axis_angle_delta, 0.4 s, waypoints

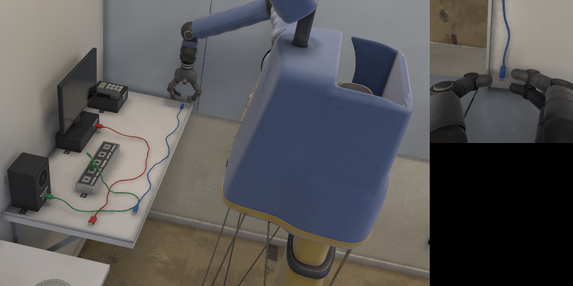R 560 -829 59, 1 -5 -100, 99 14 0, 32, tips 0 -28 159, 15 26 160, -15 27 160. Base. Camera 25 1228 1289, 14 -81 -57, -96 -25 13

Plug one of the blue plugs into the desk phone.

position: 1.3 0.7 -4.9; rotation: 0.09 0.05 -0.99 2.3; gripper: 3.2; thumb: 0.0 0.0 0.0; index: 0.0 0.0 0.0; middle: 0.0 0.0 0.1
base: 0.0 0.0 0.0
